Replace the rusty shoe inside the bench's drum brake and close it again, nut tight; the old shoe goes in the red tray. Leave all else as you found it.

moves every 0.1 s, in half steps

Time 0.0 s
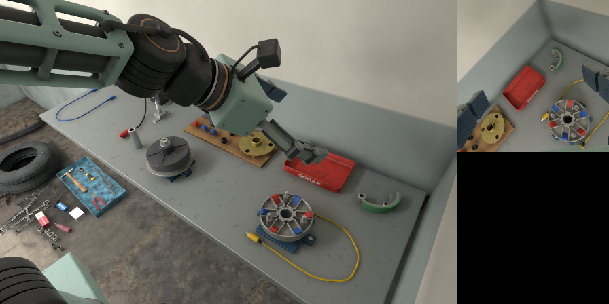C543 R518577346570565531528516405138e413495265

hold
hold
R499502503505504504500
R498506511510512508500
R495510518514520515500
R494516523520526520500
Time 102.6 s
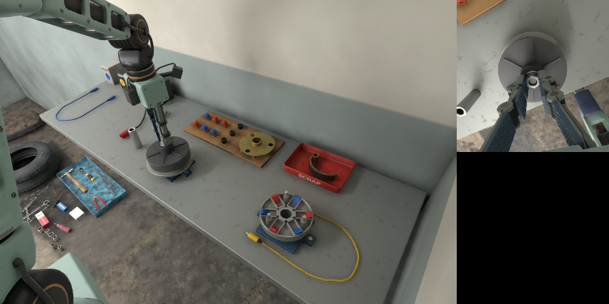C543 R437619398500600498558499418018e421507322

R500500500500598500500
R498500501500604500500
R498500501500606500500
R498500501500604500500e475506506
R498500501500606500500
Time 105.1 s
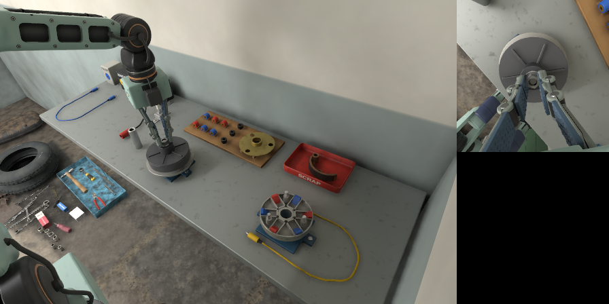C543 R437619398500600499588501547018e384524333

R500504500499538498500
hold
R502502499
hold
hold
R500500500498470501500
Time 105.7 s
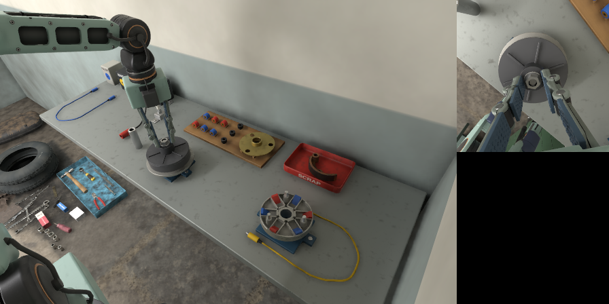C543 R437619398500600499593500537029e382526333

R500500500500438500500
R502500499501416502500
R500500500501400502500e527474487
R501498502502392499500
R498498501502392499500
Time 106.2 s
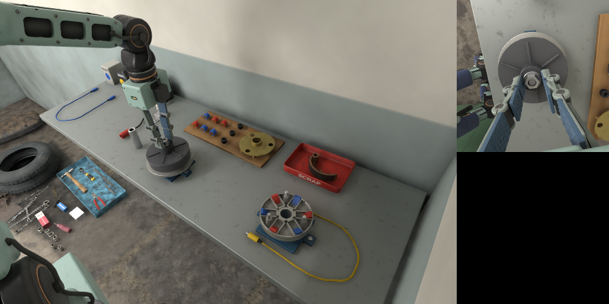C543 R437619398500600498538501592029e389519331

R500498500501392502500
R500500500501392502500e533480488
R500500500501390502500
R499500498500392500500
R501498502502392499500
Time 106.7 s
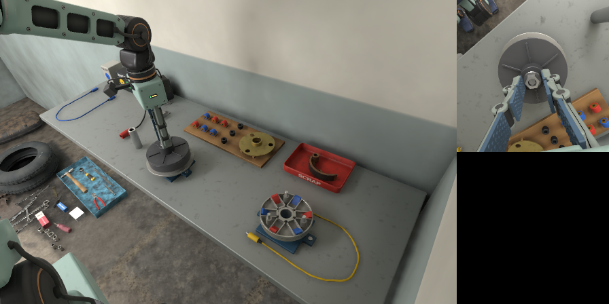C543 R437619398500600498442501581029e399513327

R500498500503392501500e528484492
R500500500501392502500
R500500500500392500500
R500500500500392500500
R500498500500394500500
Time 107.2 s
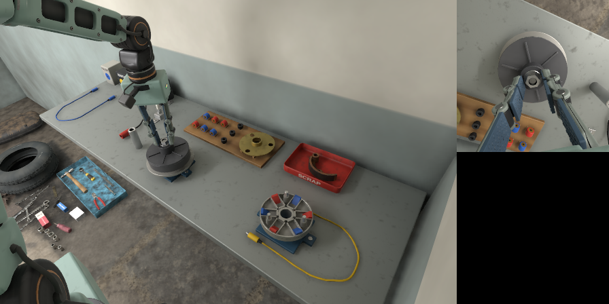C543 R437619398500600498400500493029e407510325

R500500500501394502500e522494493
R500500500501392502500
R499500498500392500500
R500498500502392499500
R500498500501390502500
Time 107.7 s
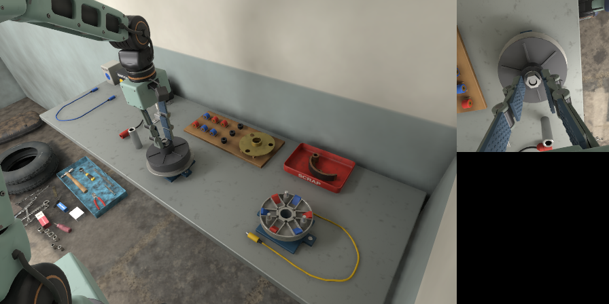C543 R437619398500600498452499412029e414508323

R500500500500390500500
R501500502500392500500e517498496
R500500500500392500500
R500500500501392502500
R500500500501398502471
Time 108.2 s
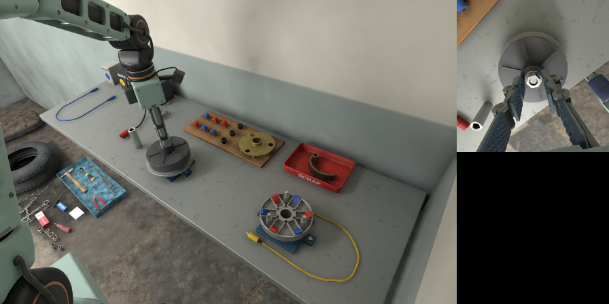C543 R437619398500600498550499413029e420507322

R500500500500426500500
R500500500500458500500
R500500500500482500500
hold
R500500500500500500500
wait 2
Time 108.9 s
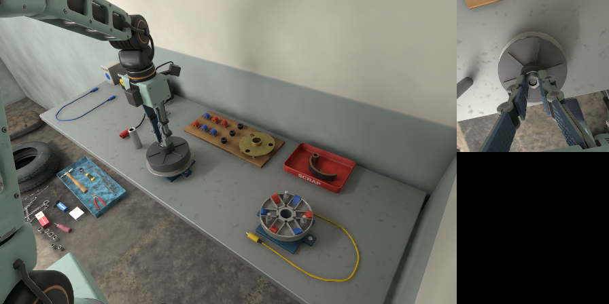C543 R437619398500600498579499438018e423507322

hold
R500500500500530500500
R500500500500562500500e482500502
R500500500500584500500
R498500501500600500500
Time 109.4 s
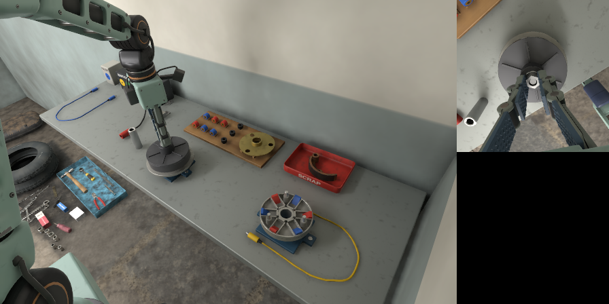C543 R437619398500600498541499409018e420507322

R498500501500606500500
R498500501500608500500e473504506
R498500501499608498500
R498500501499608498500
R498500501500606500500
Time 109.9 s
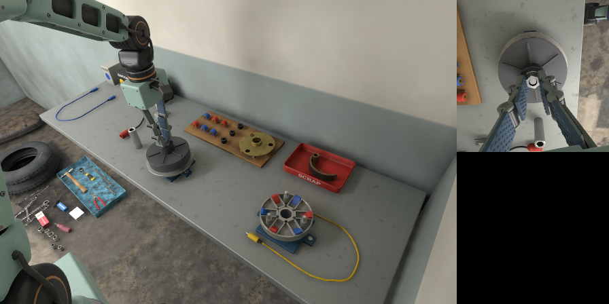C543 R437619398500600499444499417018e414508323

R499500503500608500500
R499502503500610500500e470510510
R499502503500610500500
R499502503500608500500
R499502503498608501500
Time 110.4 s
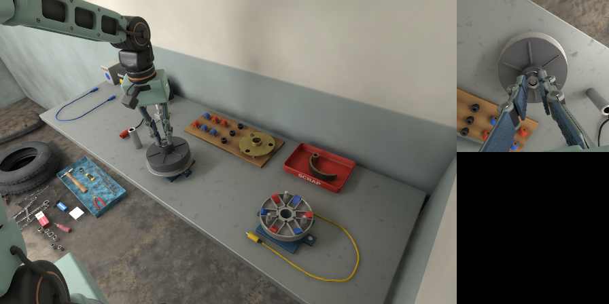C543 R437619397500600499400500504018e407510325

R499502503498610501500e467514512
R499502503499606498500
R499502503499606498500
R501502502499608498500
R501502502500608500500e463520512
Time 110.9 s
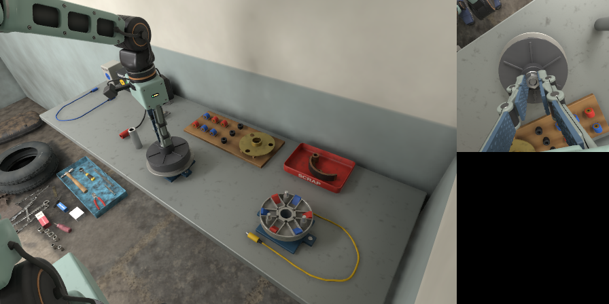C543 R437619398500600498450501587018e399513327

R501504502499604498500
R501504502499584498500
R501504502499560498500
R501504502500548500500
R501504502500546500500
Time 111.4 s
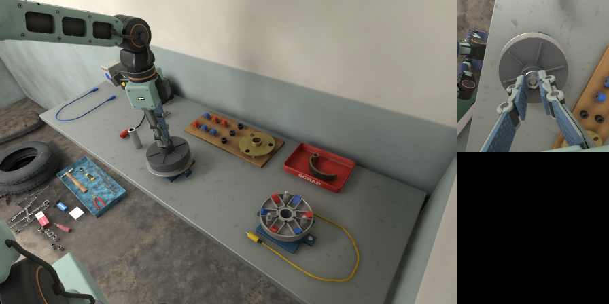C543 R437619398500600499514501599018e393517329

R501504502499546498500
R501504502499546498500
R501504502500546500500e480516510
R500504500500544500500
R501504502500530500500
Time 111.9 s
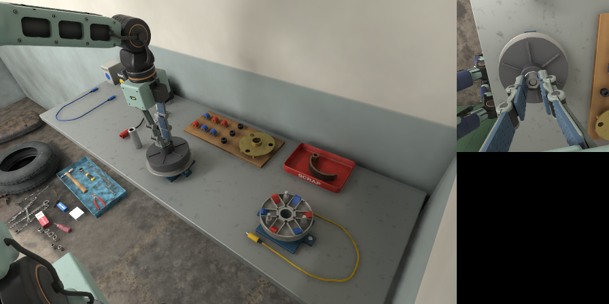C543 R437619398500600499551501586020e388520331

hold
hold
R500504500499500498516
hold
hold
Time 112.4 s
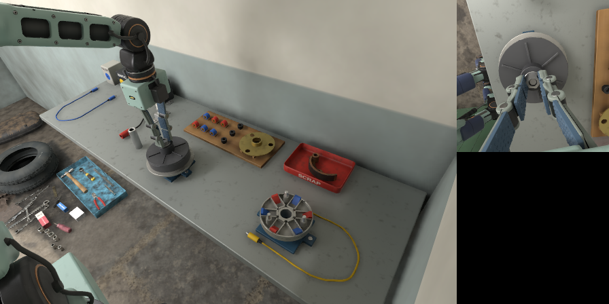C543 R437619398500600499553501585020e388521331

hold
hold
hold
R502500499
hold
R500496500
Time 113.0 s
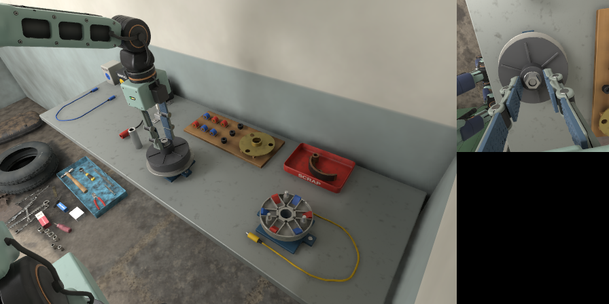C543 R437619398501600498553501585036e388521331

R500478500
R501460497
R501468497e520478483
Re533474486
Re537476488
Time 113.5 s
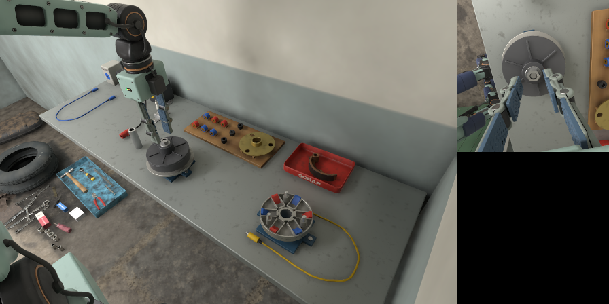C543 R437613397501600498553501585036e391516328

R500500500e537476488
R500490496504496500533e538468473
R497474485512490500500e532456443
R495462474519482497500
R494460468523476495500
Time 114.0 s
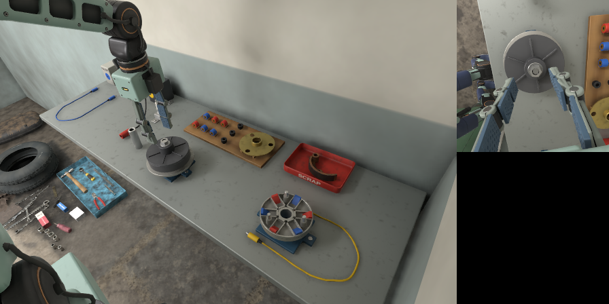C543 R437609395501600507546493588060e400506316

R495464467525476494500
R497466466523476492500
R496466464522476490500
R496468464522476490500
R495470467521476491500
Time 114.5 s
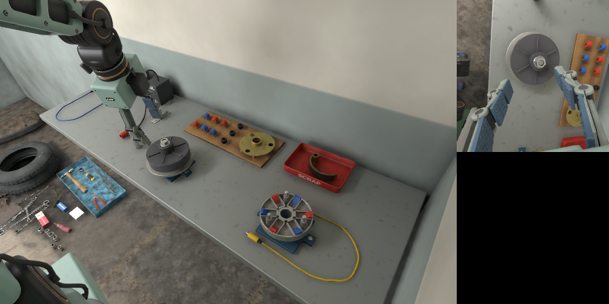C543 R435599386505595530524470592069e420495285

R496470472518478491500e612504411
R498474482515486490500
R499488491507494496500
hold
hold
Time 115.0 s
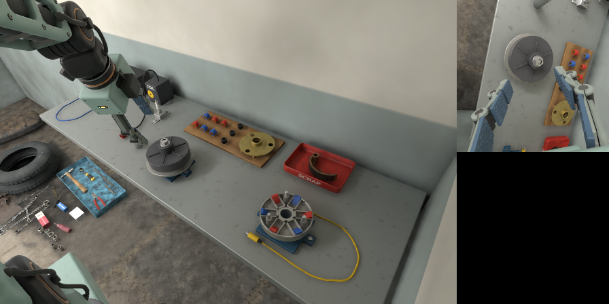C543 R435594381505591540511459591069e437496271

hold
hold
hold
hold
hold
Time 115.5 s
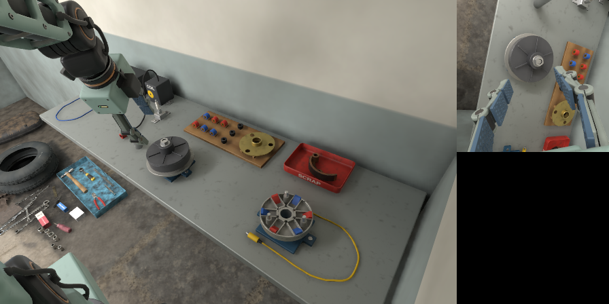C543 R435594381505591540511460591069e436496272

hold
hold
hold
hold
hold
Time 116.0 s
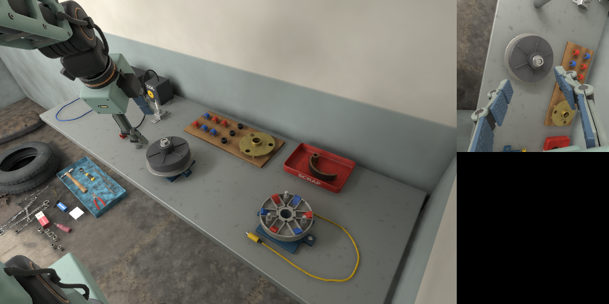C543 R435594381505591540511460591069e436496272

done
